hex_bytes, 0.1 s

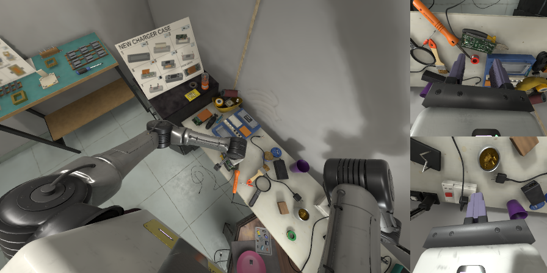R 572 695 -104, 0 100 0, -85 0 53, 0. L 130 707 166, 0 100 0, -49 0 87, 50. Base. Head 32 68. Camera 867, 0 93 38, 100 0 0

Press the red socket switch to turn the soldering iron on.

8276F1814800800800FFF7AD8128078068008FF778800800800800800
